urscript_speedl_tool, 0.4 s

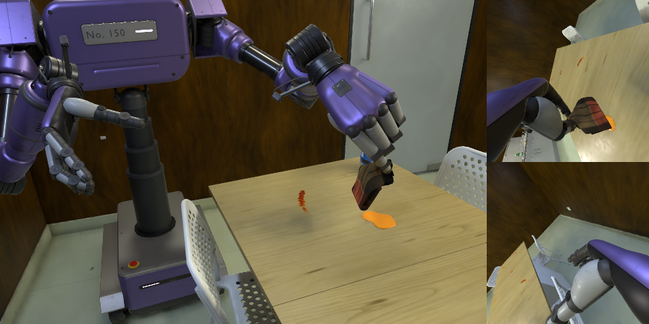R -336 295 810, 87 39 -30, -44 37 -82, 168, tips 26 -19 216, 37 182 218, 7 183 219, -22 184 213, -49 181 180. L 310 358 786, 57 82 1, -5 2 100, 0, tips 26 -68 216, 28 -98 218, 11 -78 109, -18 -75 98, -39 -73 89. Camera 1272, -2 40 92, 100 6 0

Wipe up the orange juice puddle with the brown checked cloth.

speedl(in_tool([0.000, 0.000, 0.000, 0.00, 0.00, 0.00]), a=5) # right
rq_move(0) # right
set_thumb([0.000, 0.000, 0.000]) # right
set_index([0.000, 0.000, 0.000]) # right
set_middle([0.000, 0.000, 0.000]) # right
set_ring([0.000, 0.000, 0.000]) # right
set_little([0.000, 0.000, 0.000]) # right
speedl(in_tool([0.049, 0.003, 0.081, 0.00, 0.00, 0.00]), a=5) # left
rq_move(255) # left
set_thumb([0.000, 0.000, 0.000]) # left
set_index([0.000, 0.000, 0.000]) # left
set_middle([0.000, 0.000, 0.000]) # left
set_ring([0.000, 0.000, 0.000]) # left
set_little([0.000, 0.000, 0.000]) # left
